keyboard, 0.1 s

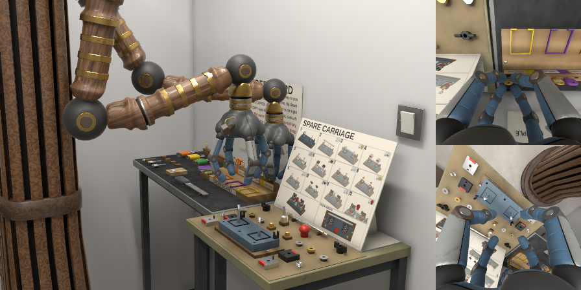R 60 414 1431, 0 100 0, -38 0 92, 78, tips 0 -49 179, 49 0 179, 0 48 179, -48 0 179. L 191 515 1782, 2 100 2, -96 1 30, 20, tips 0 19 179, 20 0 179, 0 -20 179, -20 0 179. Base. Camera 598, 0 23 97, 100 0 0

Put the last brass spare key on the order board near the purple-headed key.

L> a3 r7 w8 i1 z2 thumb 0 2 0 index 2 0 0 middle 0 -1 1 ring -2 0 0
